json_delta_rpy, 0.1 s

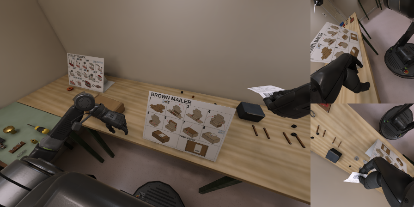R 442 -276 390, 95 -2 -31, -31 1 -95, 0, tips 14 44 122, 23 51 125, 6 57 127, -10 43 56, -22 42 51. L 277 289 123, 0 0 -100, -17 98 0, 34, tips 15 -13 124, 15 -80 125, 6 -43 74, -10 -40 66, -22 -39 60. Base. Head 18 44. Camera 69 24 611, 68 22 -70, 31 -95 0

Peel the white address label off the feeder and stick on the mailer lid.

{"right": {"position": {"x": 0.1, "y": -0.6, "z": -0.1}}, "left": {"position": {"x": 0.1, "y": -0.4, "z": 0.1}}, "base": {"forward": -0.9, "left": 28.6, "turn_left": -0.1}}
